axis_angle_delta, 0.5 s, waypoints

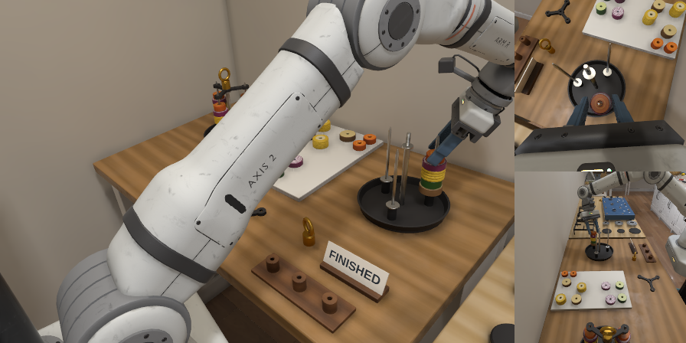R 675 89 994, -29 40 -87, 81 58 0, 43. Base. Camera 72 -319 1393, 39 76 -52, 85 -52 -11

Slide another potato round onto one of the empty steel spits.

position: 1.8 -0.7 6.1; rotation: -0.01 0.01 -1.00 2.6
base: 0.0 0.0 0.0
